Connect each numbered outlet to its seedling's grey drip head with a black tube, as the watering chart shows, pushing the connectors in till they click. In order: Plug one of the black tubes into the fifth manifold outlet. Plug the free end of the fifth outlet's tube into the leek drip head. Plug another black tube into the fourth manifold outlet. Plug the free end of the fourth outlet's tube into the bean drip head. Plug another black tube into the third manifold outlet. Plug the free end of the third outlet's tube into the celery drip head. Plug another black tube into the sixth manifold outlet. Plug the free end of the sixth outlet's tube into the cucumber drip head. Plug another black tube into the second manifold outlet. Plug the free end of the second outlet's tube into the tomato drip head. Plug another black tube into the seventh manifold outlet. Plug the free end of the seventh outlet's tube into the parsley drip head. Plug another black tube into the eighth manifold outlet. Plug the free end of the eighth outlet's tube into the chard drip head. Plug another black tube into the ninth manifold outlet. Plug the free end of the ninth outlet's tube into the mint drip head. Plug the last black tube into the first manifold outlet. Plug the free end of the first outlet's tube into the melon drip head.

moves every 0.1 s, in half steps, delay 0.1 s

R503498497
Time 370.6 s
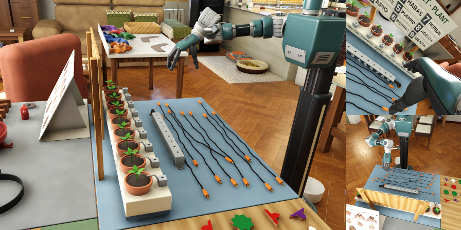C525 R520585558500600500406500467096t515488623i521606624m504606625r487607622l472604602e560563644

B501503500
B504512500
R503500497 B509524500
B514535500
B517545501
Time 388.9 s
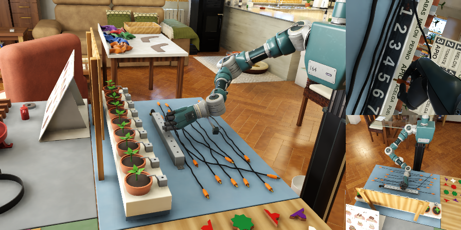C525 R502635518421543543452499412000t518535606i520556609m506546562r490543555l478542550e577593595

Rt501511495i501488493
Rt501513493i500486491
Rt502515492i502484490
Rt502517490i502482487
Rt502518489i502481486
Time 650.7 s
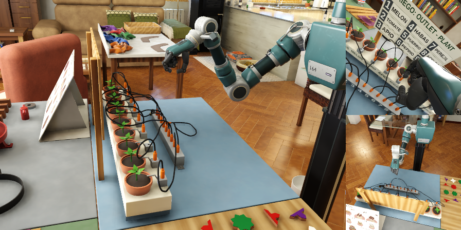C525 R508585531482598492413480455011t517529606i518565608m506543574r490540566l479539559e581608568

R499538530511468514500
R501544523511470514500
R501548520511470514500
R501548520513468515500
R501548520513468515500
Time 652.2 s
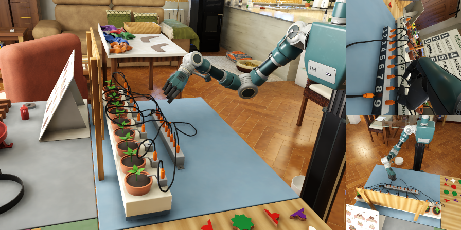C525 R505624548448585491491485402011t517529606i518565608m506543574r490540566l478539559e601615597

R500552518513470515500
R500554516511468514500
R500556513513468513500
R502558509513472513500
R503552503509478511500
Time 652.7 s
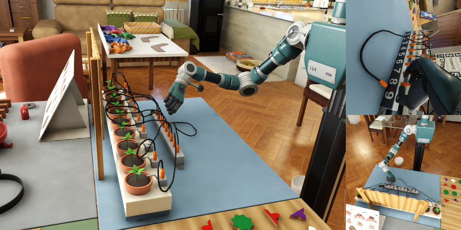C525 R504639552441579485520496402011t517529606i518565608m506543574r490540566l478539559e602614600

R504540499506484508500
R504520499
R503506500501498502500
hold
R502498499
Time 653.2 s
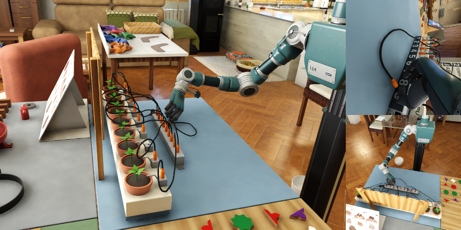C525 R504645552439578483527500404011t517529606i518565608m506543574r490540566l478539559e603614599

hold
Re493484524
Re488464551
R500496500e484450562
R502496499e483446558
Re482444551
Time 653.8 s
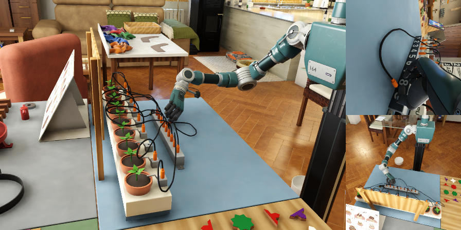C525 R504645552439578483527500404011t517529606i518565608m506543574r490540566l478539559e600605611

Re480444545
Re479444538
Re479446531
Re479448525
Re478450521
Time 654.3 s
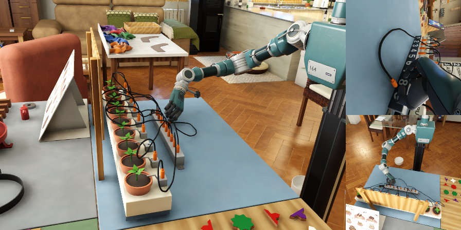C525 R504645552440578483527500404011t517529606i518565608m506543574r490540566l478539559e594590621

Re479454515
Re478456511
Re481458508
Re481460505
Re481462502
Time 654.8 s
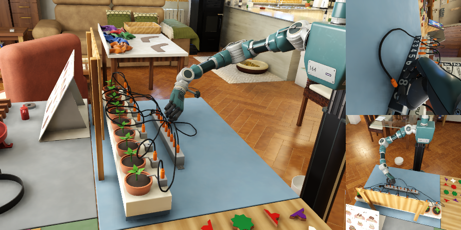C525 R504645552440578483527500404011t517529606i518565608m506543574r490540566l478539559e589578624

Re483466501
Re484468500
Re483468498
Re483470496
Re486472496
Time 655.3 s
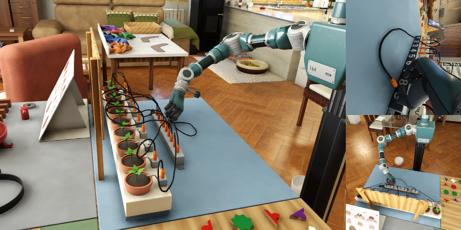C525 R504645552440578483527500404011t517529606i518565608m506543574r490540566l478539559e584568624

Re485472494
Re484472493
Re486472493
Re484476490
Re488482492
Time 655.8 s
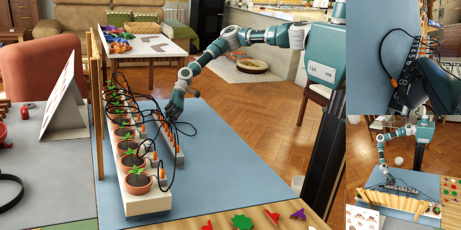C525 R504645552439578483527500404011t517529606i518565608m506543574r490540566l478539559e580561622

hold
hold
hold
R501508502
R500520503500502500500
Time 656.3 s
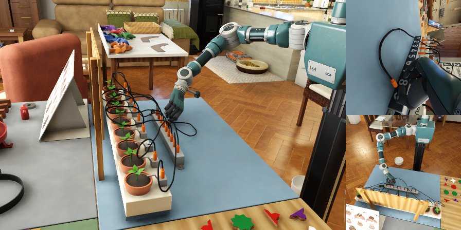C525 R504645552440578483527500404011t517529606i518565608m506543574r490540566l478539559e580560622

R500526503500504500500
R501524502
R503522500
R503516500
R502508499
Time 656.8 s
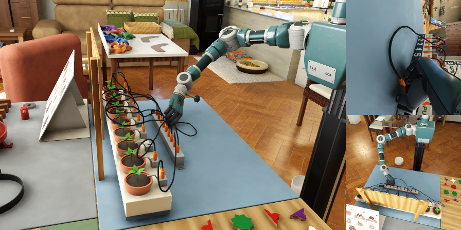C525 R504651553439578484526500403010t517529606i518565607m506543574r490540566l478539559e580565621

hold
Ri500499501
Rt501501501
Rt501503501i500498501
Rt500505501i500496501
hold
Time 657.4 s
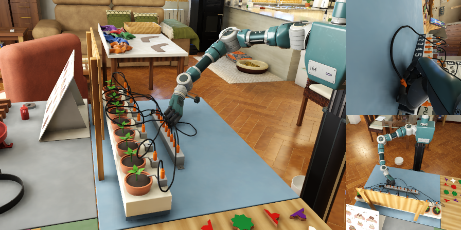C525 R504651552439578484526500403008t517531607i518564607m506543574r490540566l478539559e580565620

Rt501503500i501495500
Ri501495500
hold
Rt500502500i500496501
Ri500496501
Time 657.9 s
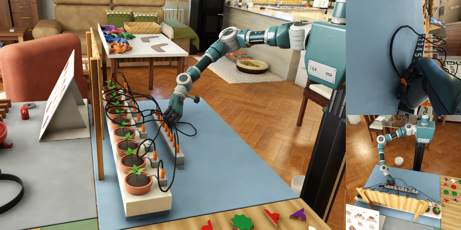C525 R504651552439578484526500403002t517534606i518559607m506543574r490540566l478539559e579565620

Rt500499500i500496500
Rt501502498i500497498
Rt502510494i502490494m500500498r500500497l501501498
Rt503517490i503485491m501500497
R504500502t503518490i504483490m501500497r500500497l501500497e505508503
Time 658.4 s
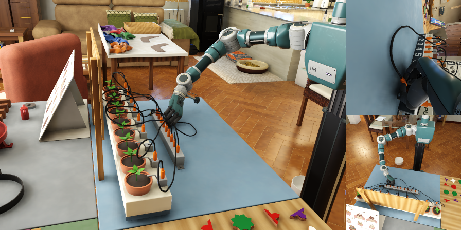C525 R503651552439578484525500403001t517535605i519558607m506543572r490540564l479540558e579565620

R506474498497504497500m500500497r500500497l500500498e510498512
R509442492492508491500t503519489i504482489m500500497l500500498e514482520
R514414476486514486500t502518489i503484490m500500497r500500497l500500498e516474523
R521406462483520483500t501513492i502488493m500500497r500500497l501501498
R523404452482522478500t500509495i501492496m500500497l500501498
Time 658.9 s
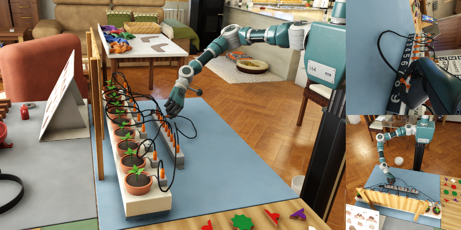C525 R506636548445582483515489402000t518535606i521557608m507543567r491540560l479540554e583559625

R523404452481522477500m500500497r499501497l500501498
R524404454481524477500t502507497m500500497l500500498
R526404453481524477500m500501498l500501498
R526402453478522477500
R524404454478522477500m500501499r500501499e499444496
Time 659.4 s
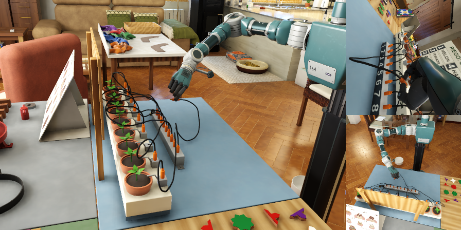C525 R513611536459589478491472405001t517535606i518558608m507544564r490541557l478541552e583545627

R524406454481522477500e502440496
R525404451481522477500e502454496
R525408451480524475500i502492495r500502499e504466499
R520412452480524475500e499470493
R514422447481524477500e491478486
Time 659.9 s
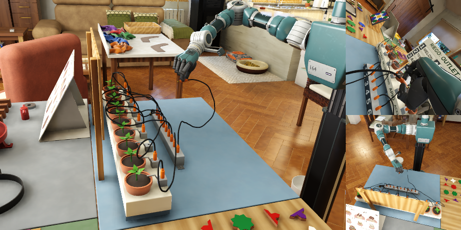C525 R518587524473591469464461415001t517535606i519557608m507545563r490543556l478542551e584532625

R503432441481524477500e481484477
R492446437481524477500e472492469
R482458432480522475500e464496460
R473470426478522477500
R465480423479524478500
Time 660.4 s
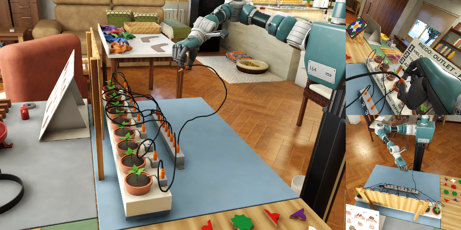C525 R515574507485589458439458433001t517535606i519557608m507545563r490543556l478542551e576529615

R455492420481524477500t502509495i501491494
R448502415481524477500t502511494i502489493
R444508414479524478500t502514493i502488492
R443510415481524480500t502515492i502486491
R445516421481524480500t503516491i499485489e463532417
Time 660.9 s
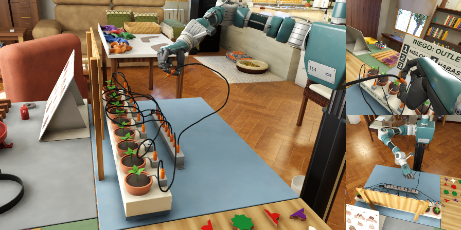C525 R501574484494583445418464455000t517536606i522557608m507545563r490543556l478542551e563533594

R451524429479524478500t504518489i501482487e468532417
R459538438479524478500i504482487e476546429
R465552448481524480500i504483488
R474570462482524478500
R483584473481524477500
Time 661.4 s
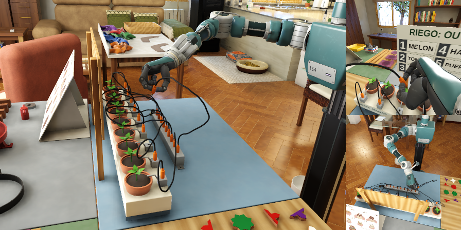C525 R491586467497574432405477479001t519535607i519557607m507545563r490543556l478542551e557546577

R490598485481524480500
R498606494481524480500t501517489i503485490e508594481
R502606499483522480500t501516490i503486491
R504596499485520481500t501515491i503487492
R504578499487516487500t500510494i502491494m500501499l500501499
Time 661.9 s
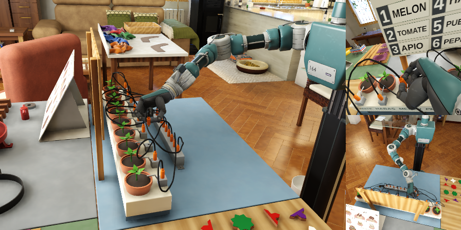C525 R489612465496563422400495501001t519535607i518557607m507545563r490543556l478542551e559569572

R504556499491510492500i502491496
R503528500496506495500
Rt500510495
R502500499
hold
